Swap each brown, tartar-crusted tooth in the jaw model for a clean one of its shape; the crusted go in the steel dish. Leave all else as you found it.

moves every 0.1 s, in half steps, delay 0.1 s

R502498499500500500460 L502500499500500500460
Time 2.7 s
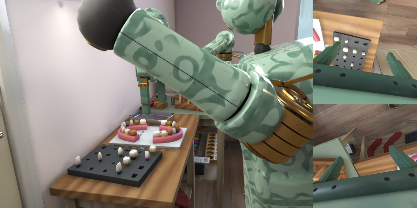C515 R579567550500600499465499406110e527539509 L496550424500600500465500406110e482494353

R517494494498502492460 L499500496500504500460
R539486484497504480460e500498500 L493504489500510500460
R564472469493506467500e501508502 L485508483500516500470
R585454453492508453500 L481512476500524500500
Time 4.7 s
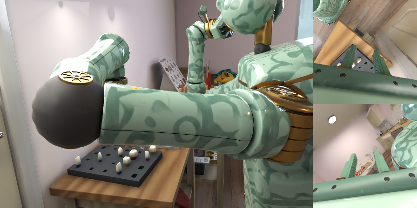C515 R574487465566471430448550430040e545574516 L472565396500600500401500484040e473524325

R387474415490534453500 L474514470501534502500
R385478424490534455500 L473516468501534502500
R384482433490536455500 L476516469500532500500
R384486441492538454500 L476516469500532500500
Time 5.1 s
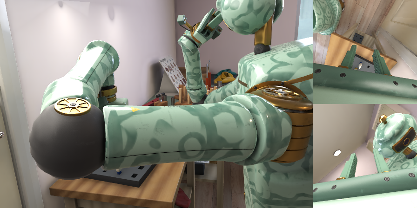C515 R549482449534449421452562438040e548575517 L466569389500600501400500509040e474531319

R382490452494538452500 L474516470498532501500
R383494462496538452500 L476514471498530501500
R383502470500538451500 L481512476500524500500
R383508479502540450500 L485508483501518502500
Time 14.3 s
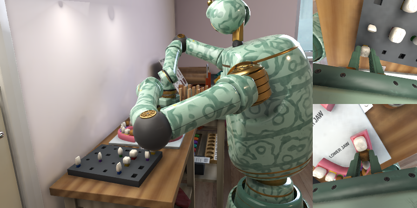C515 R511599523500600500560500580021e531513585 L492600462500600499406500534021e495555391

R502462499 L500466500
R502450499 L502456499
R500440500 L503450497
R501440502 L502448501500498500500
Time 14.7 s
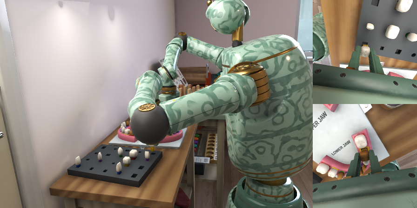C515 R511592523500600500560500580021e535507586 L492592462500600499407500536021e494548391

R498458509500504500500 L506458515500486500500
R494474518500506500500 L511470534500472500500
R490484532500508500500 L516480554500464500500
R486490541500510500500 L521486567500462500500
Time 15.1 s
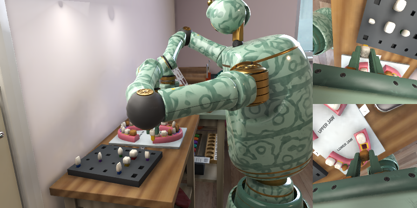C515 R510583526500600500562501578021e539504589 L493584467500600499403500523021e490540398

R485496545500510500500 L525490572500460500500e476478574
R483498546500510500500 L523492575502460499500
R483498546500510500500 L523494575502462499500
R485500545502510499500 L525496574502462499500
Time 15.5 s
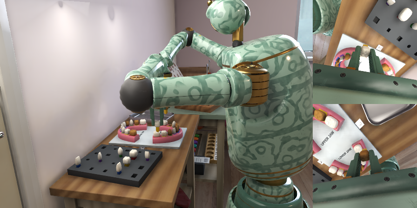C515 R506583535500600499568501573021e544506595 L498582483500600499400500493021e486534415

R485502545502510499500 L525496574502460499500
R482504544500510500500 L523498573502460499500
R483506546500510500500e517506518 L523500573500462500500e503486576
R485506545500510500500 L523500575501462502500e507488577
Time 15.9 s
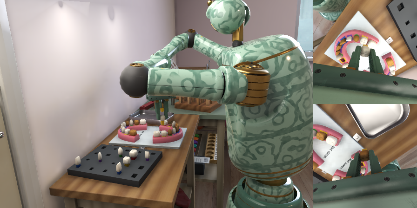C515 R502584545500600499574500568021e547508600 L503582499500600499407500464021e485529432

R484506543501510502500 L523502575502462501500
R484510543501510502500 L523504573502462499500
R484512541500510500500 L522506569502460499500
R487512536502508499500 L520508563502462501500
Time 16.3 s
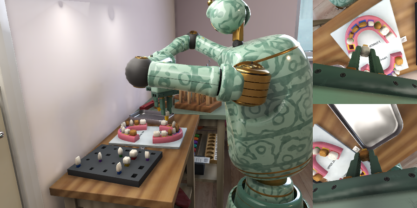C515 R499586555500600499578500562021e550511603 L508583515501600499421500439021e489526448

R491512527502506499500 L516510547502464501500
R496512516500506500500 L510512530502468499500
R498508507 L504508515500480500500
R500502500501500502500 L503502503500494500500
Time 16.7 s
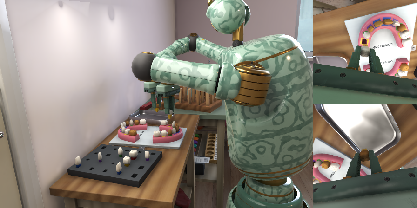C515 R497589560501600499581500558021e550513604 L510586524500600499439500421021e492525455

hold
hold
R500498500
hold
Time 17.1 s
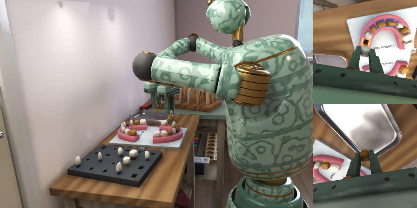C515 R496589560500600500581500558021e550513604 L511586524500600500440500420021e491525455

R502508499 L499510498
R501522498 L499528496
R502534499 L499540496502500499500e493536496
R500536500 L499536498
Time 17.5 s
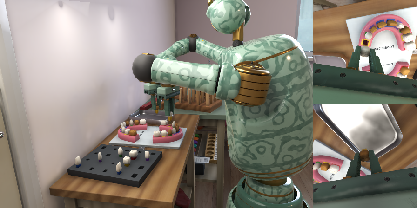C515 R496592560500600500581500558021e549515605 L510590524500600500440500420021e491529455

R502534499 L500530500
R502530499 L502526499
R502526499 L502524499
R500518500 L502524499
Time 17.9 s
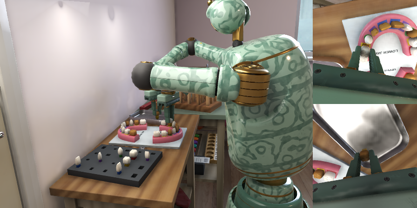C515 R497599560500600500581500558021e548519605 L510596524500600500440500420021e490533455

R500514500 L502528499
R500510500 L502524499
R500506500 L502518499
hold
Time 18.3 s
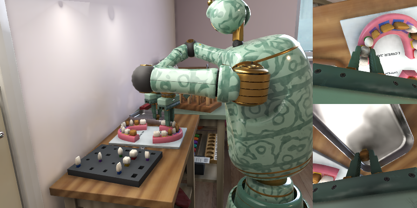C515 R497602560500600500581500558021e547520605 L510599524500600500440500420021e490535455

hold
R500502500 L502508499
R500502500500500500511 L502502499500500500511
hold
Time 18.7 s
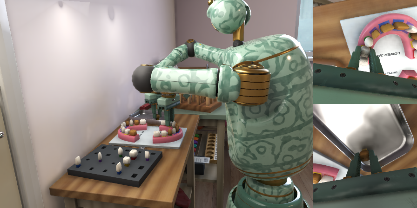C515 R496602560500600500581500558021e547520605 L510599524500600500440500420021e490534455

R502500499500500500500
hold
R502494499 L502494499
R500484500 L500484500
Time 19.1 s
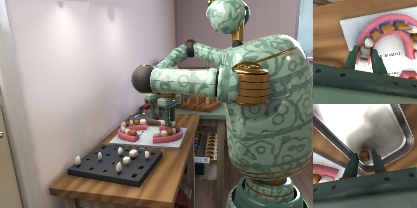C515 R497602560500600500581500558032e547520605 L510599524500600500440500420032e490534455

R500468500 L500472500
R502454499e510470497 L500462500
R502452499 L501460496
R499468498 L495466481500498500500
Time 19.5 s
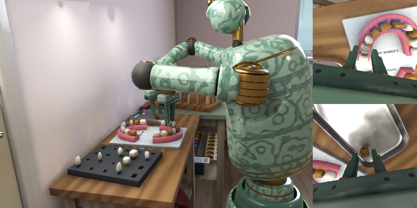C515 R497596560500600500581500558032e549517605 L510594524500600501440500420032e490531455

R499486496500500500468 L489474464500496500500
R493488475498500499500 L482484445499494498500
R487482450493498498500 L478490429498492499500e482496430
R480482424491496498500 L476494422498492501500
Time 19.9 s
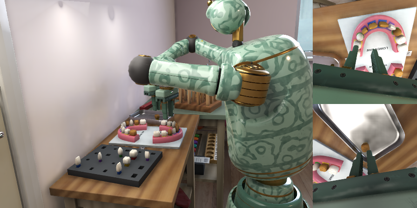C515 R496591557500600498581501559000e547513602 L507588515500600501443501418032e487526443

R476486407489494497500 L478496421500492500500
R475490397487494497500 L478498421500492500500
R475492397487496497500e448496441 L476500422498492501500
R473494397487496497500 L476500422498492501500
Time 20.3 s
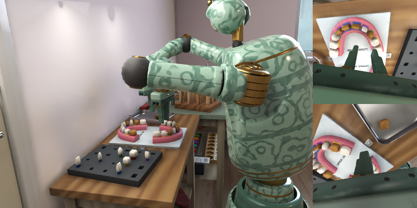C515 R490588536503599490579504562000e536513591 L502588498500600501448501415032e486526425

R473496397489494497500 L476500422498492501500
R473496397487494497500 L476502422498492501500
R473496397487496499500 L478504421498490499500
R473498397487496499500e461516429 L478504423498492499500
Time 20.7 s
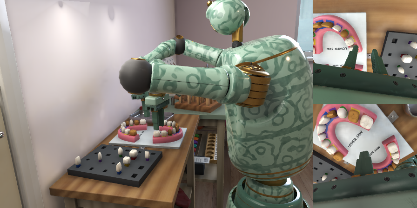C515 R485587514507598481576507564000e525516577 L497588481500600500453500412032e488526407

R473500397487494497500e465518427 L476504424500492500500e525516421
R475500397487494497500 L476506424500492500500e529520420
R474502399487496499500 L476508424498492501500
R473500397487496499500 L479510427498492501500
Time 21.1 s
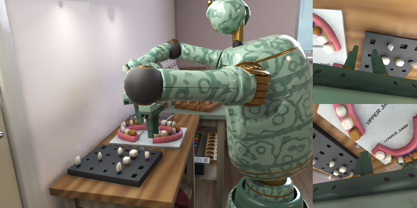C515 R479587492510596473574511567000e518521560 L491589464500600500459501409032e494530390

R473502397487494497500e479556419 L481512435498492501500
R475506403487494499500e481568418 L485514450498494501500
R476510413489496499500e492568420 L490514468500496500500
R481512435492498500500e498550430 L496508485
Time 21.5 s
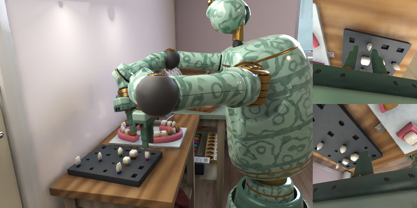C515 R474588470514593465571515568000e514534541 L487592451500600500464500407032e500533380

R488512454494500500500e503528450
R494506477496500501500
hold
L500498500
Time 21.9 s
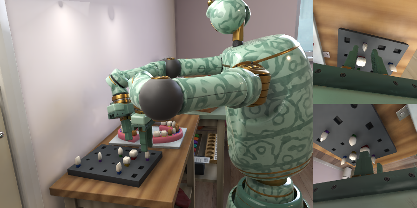C515 R472590462515591462571517568000e515537534 L487593450500600500464500407032e501533379

R501500502
hold
hold
hold
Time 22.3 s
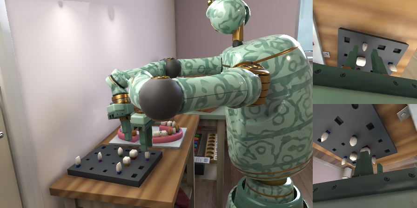C515 R471590462515591462571517568000e515537534 L487593450500600500464500407032e501533379

hold
R500498500
hold
R500500500
hold
R502512501 L502504499
R505534505 L500514500500504500500
R506546507 L500520500
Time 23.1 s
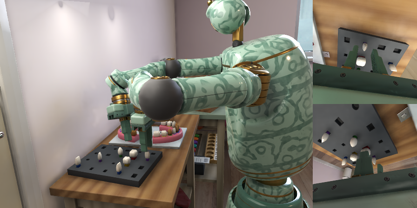C515 R471592462515591462571517568000e515539535 L487594450500600500464500407032e501534379

R503544503 L500522500
R502536501 L502522499
R502526499 L502520499
R500520500 L502516499
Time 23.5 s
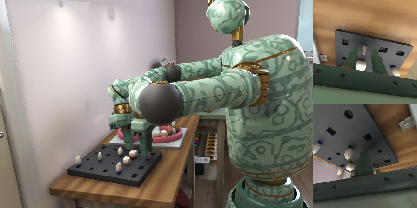C515 R472601463515591462571517568000e515545535 L487599450500600500462500407032e500537379

R500516500 L500510500
R500514500 L500506500
hold
hold
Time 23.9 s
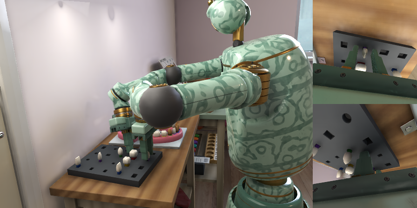C515 R472603463515591461571518568000e515545535 L487601450500600500462500407032e500537379

L498500501500502500468
hold
hold
hold
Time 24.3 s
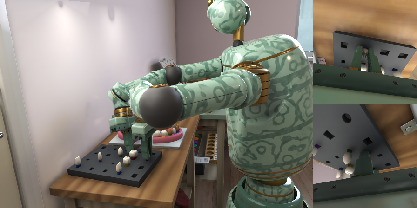C515 R472603463515591461571517568000e515545534 L487601450500600500462500408011e500538379

L500498500500502500500
L500496500500516500500
L500492500500524500500
L500492500500506500500
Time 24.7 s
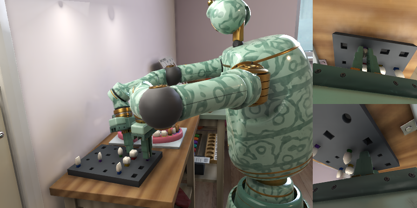C515 R472603463515591461571517568000e515545535 L487601450500600500453500412011e500538379

L500492500500478500500
L500492500500464500500
L500492500500468500500
L500492500500494500500
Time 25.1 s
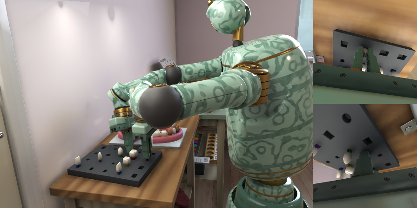C515 R472603463515591461571517568000e515545535 L487601450500600500471500404011e500537380

L500492500500520500500
L500492500500536500500
L500492500500534500500
L500492500500508500500
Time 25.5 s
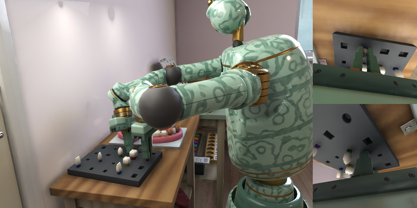C515 R472603463515591461571517568000e515545535 L487601450500600500453500412011e500538379

L500494500500478500500
L500494500500464500500
L500494500500466500500
L500494500500492500500
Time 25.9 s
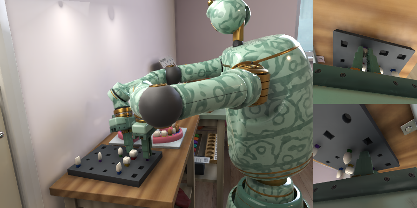C515 R472603463515591461571517568000e515545534 L487601450500600500471500404011e500537380

L500494500500522500500
L500494500502536499500
L500494500502534499500
L500494500500508500500
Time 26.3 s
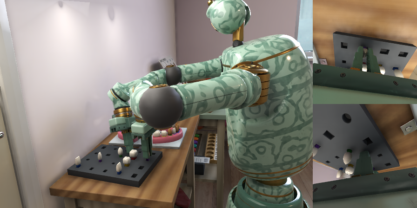C515 R472603463515591461571517568000e515545535 L487600450500600500453500412011e501538379

L500494500500478500500
L500494500500464500500
L500496500500466500500
L500496500500494500500
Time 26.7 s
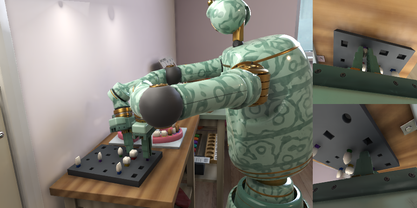C515 R472603463515591461571517568000e515545534 L487600450500600500471500404011e500537379

L500496500500520500500
L500496500500520500500
hold
hold
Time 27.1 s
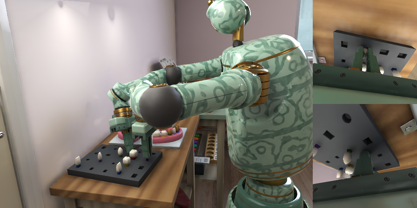C515 R472603463515591461571517568000e515545535 L487600450500600500462500407011e500537379

L500494500500516500500
L500492500500528500500
L498492501500508500500
L498492501500478500500
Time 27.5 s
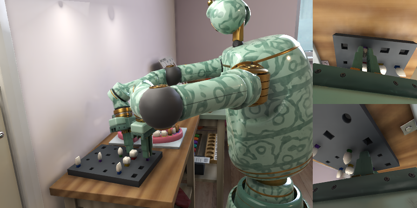C515 R472603463515591461571517568000e515545535 L487600450500600500454500411011e500538379

L500492500500464500500
L500492500500466500500
L500494500500492500500
L498494501500522500500
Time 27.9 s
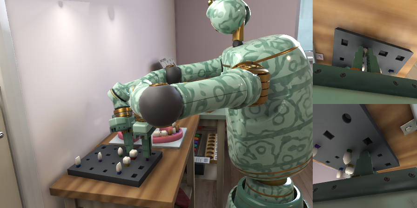C515 R472603463515591461571517568000e515545535 L487600450500600500471500404011e500537379

L498494501500536500500
L500494500500534500500
L500494500500508500500
L500494500500478500500
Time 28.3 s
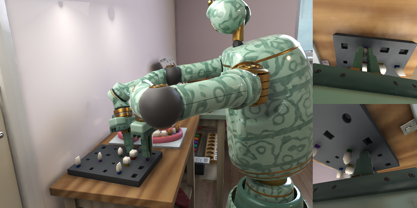C515 R472603463515591461571517568000e515545535 L487600450500600500454500411011e500537379

L500494500500464500500
L500494500500466500500
L500494500500494500500
L500494500500522500500
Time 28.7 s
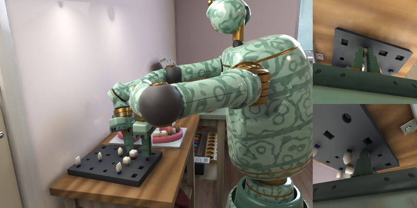C515 R472603463515591461571517568000e515545534 L487600450500600500470500405011e500536380

L500494500500536500500
L500494500500534500500
L500496500500508500500
L500496500500478500500
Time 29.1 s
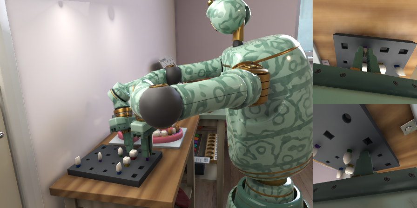C515 R472603463515591461571517568000e515545535 L487600450500600500454500411011e500537379

L500496500500464500500
L500496500502466499500
L500496500502492499500
L498496501500520500500
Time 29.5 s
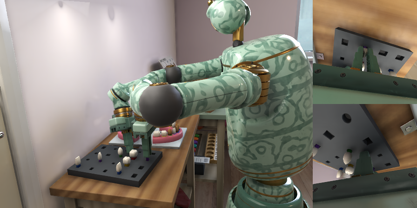C515 R472603463515591461571517568000e515545534 L487600450500600500471500404011e501537379

L498496501500520500500
L500496500500508500500
hold
hold
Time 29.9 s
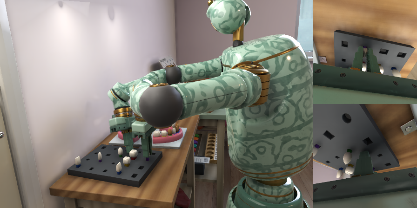C515 R472603463515591461571517568000e515545535 L487599450500600500462500407011e501537379

L500494500500516500500
L498494501500528500500
L498492501500508500500
L500494500500478500500
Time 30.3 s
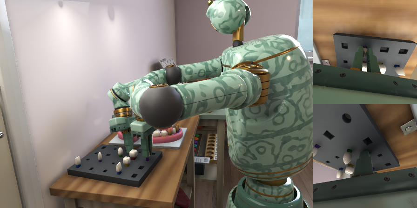C515 R472603463515591461571517568000e515545535 L487599450500600500454500411011e500537379

L500494500500464500500
L500494500500466500500
L500494500500492500500
L500494500500522500500
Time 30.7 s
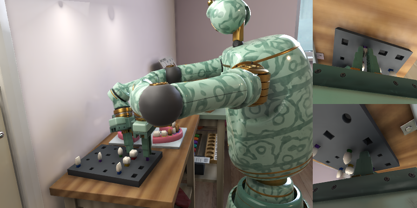C515 R472603463515591461571517568000e515545535 L487599450500600500470500404011e500536379

L500494500500536500500
L500494500500534500500
L500494500500508500500
L500494500500478500500
